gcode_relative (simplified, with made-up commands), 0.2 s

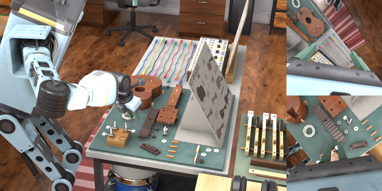R 413 -250 909, 27 33 -91, 78 -63 0, 20. L 365 282 1210, 0 0 -100, -42 91 0, 110. Base. Camera 494 -1782 1878, -3 87 -49, 100 4 1

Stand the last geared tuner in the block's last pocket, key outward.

T1 G91 G1 X50.9 Y7.0 Z-5.2 A0.1 B-0.2 C-13.5 S20.2
